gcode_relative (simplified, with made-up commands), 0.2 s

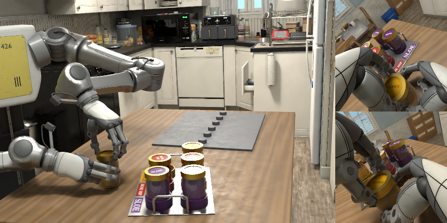R 615 168 44, -12 87 -47, 99 13 0, 52, tips 13 17 134, 25 85 135, 6 86 135, -11 47 60. L 614 170 96, 1 0 -100, -89 -45 0, 57, tips 13 -14 134, 26 -86 136, 7 -87 135, -11 -44 71. Base. Camera 1614 -246 484, -82 51 -25, 54 84 -6

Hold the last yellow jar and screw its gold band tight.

T1 G91 G1 X-0.2 Y0.4 Z0.1 A0.0 B0.0 C0.0 S37.3
T2 G91 G1 X0.0 Y0.0 Z0.0 A-0.1 B0.4 C0.1 S39.4
T2 M100 (thumb) 1.2 -25.0 -5.5
T2 M100 (index) -1.5 10.4 -1.5
T2 M100 (middle) -0.5 9.7 -2.9
T2 M100 (ring) 0.0 -0.5 -1.9
